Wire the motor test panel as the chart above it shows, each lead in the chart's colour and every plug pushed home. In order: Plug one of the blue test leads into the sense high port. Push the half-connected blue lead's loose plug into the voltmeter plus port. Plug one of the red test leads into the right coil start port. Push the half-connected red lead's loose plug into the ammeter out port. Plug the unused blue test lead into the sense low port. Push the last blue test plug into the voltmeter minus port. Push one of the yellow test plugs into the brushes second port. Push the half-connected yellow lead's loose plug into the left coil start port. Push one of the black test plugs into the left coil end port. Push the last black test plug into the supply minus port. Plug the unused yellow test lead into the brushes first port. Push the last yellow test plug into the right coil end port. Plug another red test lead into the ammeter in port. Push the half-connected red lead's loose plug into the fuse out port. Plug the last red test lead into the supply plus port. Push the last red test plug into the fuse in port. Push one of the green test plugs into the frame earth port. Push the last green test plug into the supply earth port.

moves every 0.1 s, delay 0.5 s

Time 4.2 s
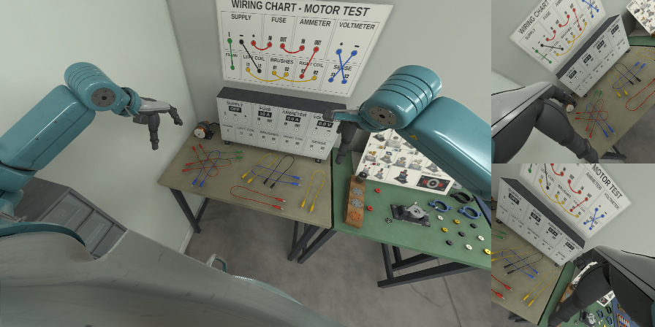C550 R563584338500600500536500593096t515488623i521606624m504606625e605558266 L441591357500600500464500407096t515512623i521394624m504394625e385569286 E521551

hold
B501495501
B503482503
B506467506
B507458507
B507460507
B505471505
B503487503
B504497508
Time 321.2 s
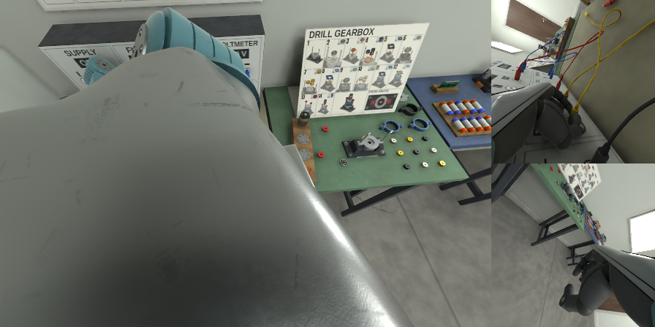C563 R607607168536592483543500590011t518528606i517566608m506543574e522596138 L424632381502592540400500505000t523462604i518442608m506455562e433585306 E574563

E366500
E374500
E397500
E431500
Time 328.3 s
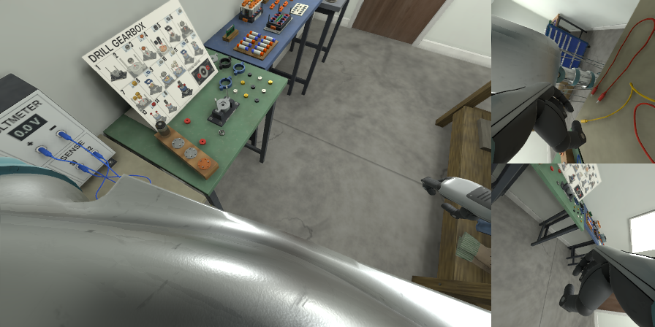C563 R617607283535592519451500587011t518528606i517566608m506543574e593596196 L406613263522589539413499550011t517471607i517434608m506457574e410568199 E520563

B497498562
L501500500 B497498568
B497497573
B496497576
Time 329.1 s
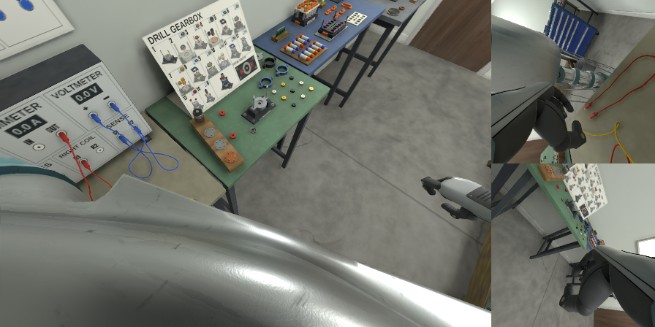C563 R617607283535592519451500587011t518528606i517566608m506543574e594596198 L406613263522589539413499550011t517471607i517434608m506457574e411568197 E520563

B497498562
B497498555
B498498546
B498498536
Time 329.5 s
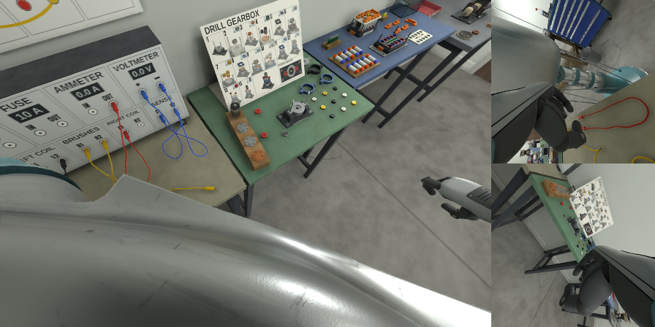C563 R617607283535592519451500587011t518528606i517566608m506543574e594596198 L406613263522589539413499550011t517471607i517434608m506457574e411568197 E520563

B499499525
B499500514
hold
hold
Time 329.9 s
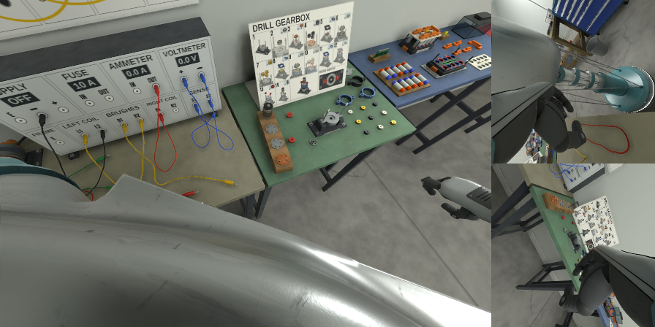C563 R617607283535592519451500587011t518528606i517566608m506543574e594596197 L406613263522589539413499550011t517471607i517434608m506457574e411568198 E520563

hold
hold
hold
E502498
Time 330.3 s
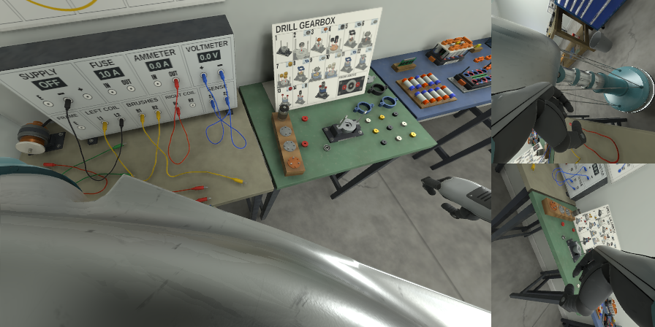C563 R617607283535592519451500587011t518528606i517566608m506543574e593596195 L406613263522589539413499550011t517471607i517434608m506457574e410568199 E520563

E517485
E544461
E573435
E588421
E582427
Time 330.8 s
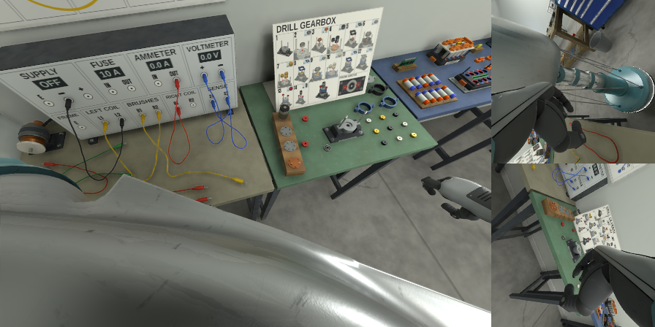C563 R617607282535592519451500587011t518528606i517566608m506543574e593596195 L406613263522589539413499550011t517471607i517434608m506457574e410568199 E520563

E555451
hold
hold
hold
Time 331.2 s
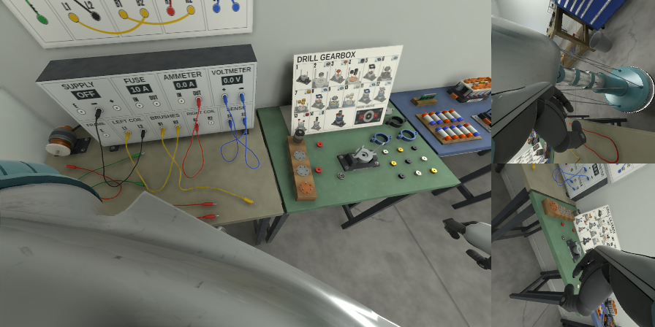C552 R624610255538592512470500595011t518528606i517566608m506543574e583599174 L413616278529589534425499566011t517471607i517434608m506457574e405571215 E532553

hold
hold
hold
L509502501500504500500
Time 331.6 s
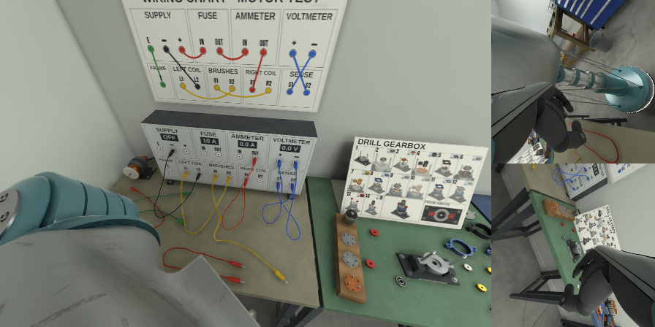C540 R626615222540592503493500600011t518528606i517566608m506543574e568603154 L427620294537589526443499582011t517471607i517434608m506457574e404576235 E545541

L520504502500508500500e494499508
L535507503500514499500e489499517
L547509504500519498500e490508528
L556510505501523498500e495520539
L559510506501524498500e494520553
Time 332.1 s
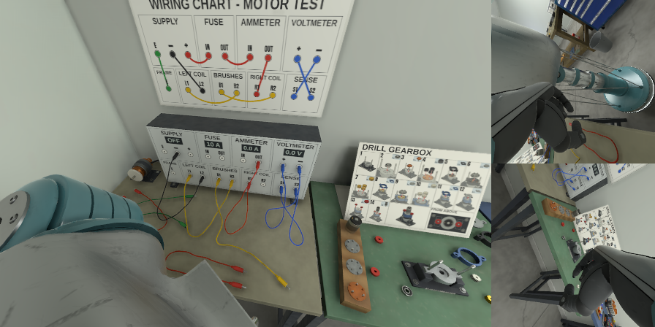C540 R626615222540592503494500600011t518528606i517566608m506543574e567603153 L428621294537589525445499583011t517471607i517434608m506457574e404576236 E546540

L560511506500525498500e494517566
L560511506500525498500e498512579
L560511506500525498500e510512586
L559511505500524498500e524512587
